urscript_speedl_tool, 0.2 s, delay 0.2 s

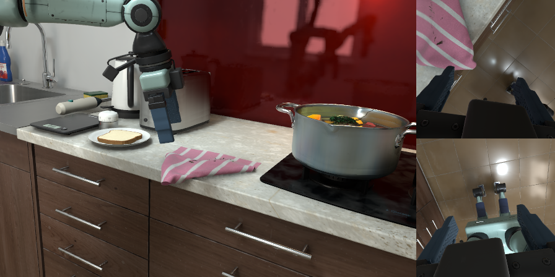R -260 93 221, 0 100 0, -51 0 -86, 94. L -68 190 720, 23 97 12, -5 14 -99, 94. Camera 328, 2 28 96, 100 -5 0

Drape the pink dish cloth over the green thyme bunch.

halt
